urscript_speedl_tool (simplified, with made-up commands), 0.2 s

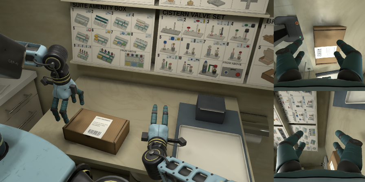R 94 548 650, 13 9 99, -1 100 -9, 81, tips 19 -49 131, 19 49 131, -19 48 131, -19 -49 131. L -237 533 681, 5 99 9, 36 -10 93, 87, tips 18 52 131, 19 -51 131, -19 -51 131, -19 51 131. Base. Camera 690, 1 55 84, 100 -2 0

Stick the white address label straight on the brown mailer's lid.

right: speedl(in_tool([-0.003, -0.001, -0.001, 0.00, 0.00, 0.00]), a=5)
right: rq_move(69)
right: set_thumb([0.000, 0.000, 0.000])
right: set_index([0.000, 0.000, 0.000])
right: set_middle([0.000, 0.000, 0.000])
right: set_ring([0.000, 0.000, 0.000])
left: speedl(in_tool([0.213, -0.017, -0.057, 0.00, 0.00, 0.00]), a=5)
left: rq_move(55)
left: set_thumb([0.000, 0.000, 0.000])
left: set_index([0.000, 0.000, 0.000])
left: set_middle([0.000, 0.000, 0.000])
left: set_ring([0.000, 0.000, 0.000])
set_base([0.000, 0.000, 0.00])
